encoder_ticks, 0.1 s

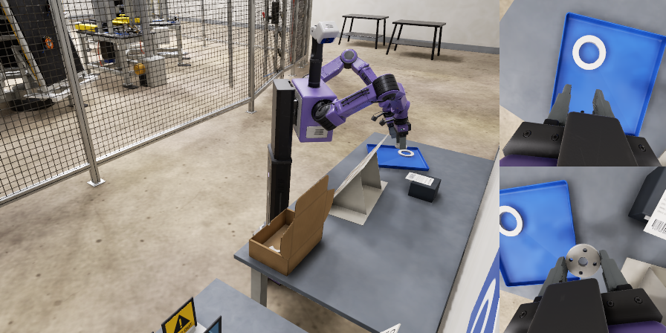R joints 138 30 37 114 -52 -62 87, 495 -165 939, 20 -3 -98, -17 -99 0, 57. L joints 126 13 42 99 -61 -49 72, 552 53 901, 32 -7 -94, -21 -98 0, 39. Torso joints 714. Base. Camera -401 -1825 1733, 6 88 -47, 100 -6 0
3623,2394,2471,3339,1451,1343,3042,57,3484,2197,2528,3174,1358,1492,2871,39,714,0,0,2048

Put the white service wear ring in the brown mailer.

3627,2401,2468,3336,1455,1334,3029,47,3361,2077,2535,2981,1317,1526,2880,39,714,0,0,2048
